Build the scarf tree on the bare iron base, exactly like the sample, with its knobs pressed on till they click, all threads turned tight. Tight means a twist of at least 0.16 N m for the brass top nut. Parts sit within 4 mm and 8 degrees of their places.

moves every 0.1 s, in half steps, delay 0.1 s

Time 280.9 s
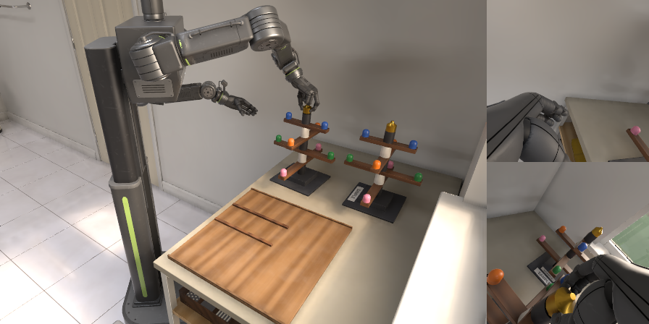C529 R557608547500600500588500453023t512522604i520559605m505557605r492535547l482535543e512532493 L505634606565551443442484420081t513510603i518411604m503410605r489410602l476412586e387611606

R497498497500414500500t499499500i500501500m500501500r500499500e505504424
R496498496500392500500t499498500i500502500m500502500e507528391
R496498496500382500500t499498500i500502500m500503500
R499498496500380500500t500497500i500503500m500504500
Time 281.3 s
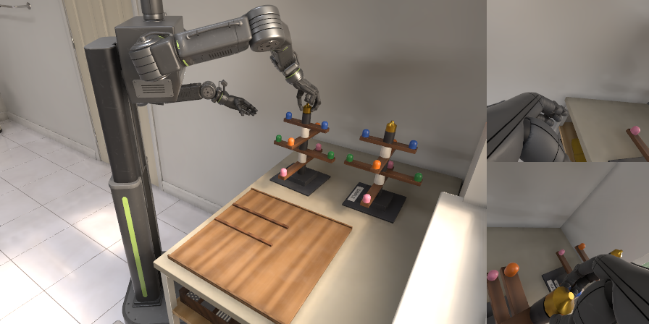C529 R557608548500600500600500492028t513519605i520561605m505558605r492535547l482535542e513532483 L504634606565551443442484420081t513510603i518411604m503410605r489410602l476412586e387611606

R497498497500378500500
R499498499503384500500i499500500m500502500r500500502l500500502e493510443
R499498499503388500500i500499500r500498502l500499503
R501498499503392500500t500499500i500499500r500499505l501497503
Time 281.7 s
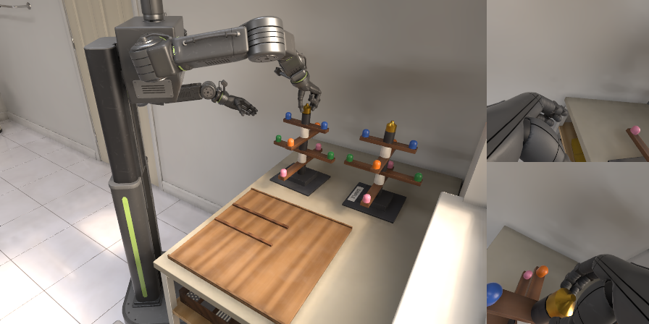C529 R556608547499600498576502565034t513517605i520563605m505562605r492535548l482535543e512536467 L505634606565551443442484420081t513510603i518411604m503410605r489410602l476412586e387611606

R500498500503392500500r500499503l500499503
R500498500503390500500r500500503
R499498499504384502500l500500501
R497500500504380502500r500500502l500500501e512572563
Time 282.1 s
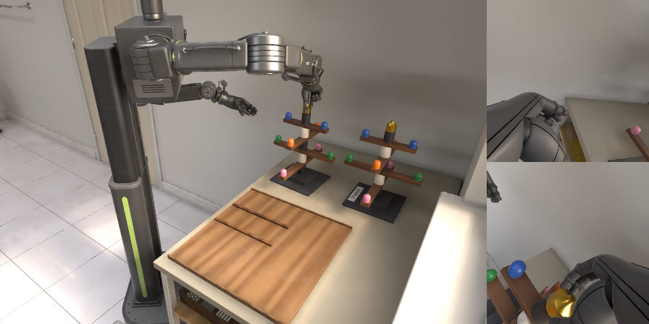C529 R557607547500600498523502597034t512516605i520563605m505562605r492533552l482534547e513549466 L505634606565551443442484420081t513510603i518411604m503410605r489410602l476412586e387611606

R496500501503378500500r500500503l501499503
R494498503503398500500
R493498501503436500500
hold
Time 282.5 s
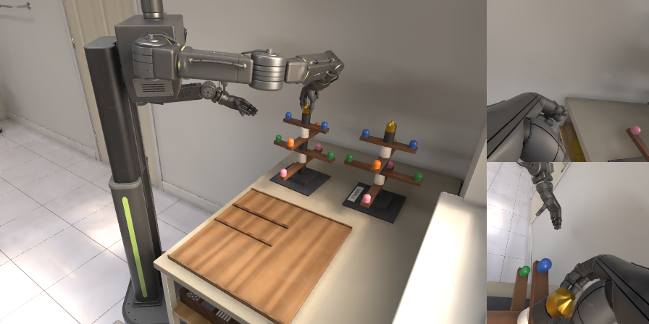C529 R557608547500600500464500593034t512516605i520563605m505563605r492533555l482533549e514556477 L505634606565551443442484420081t513510603i518411604m503410605r489410602l476412586e387610606

hold
R499498496
hold
hold
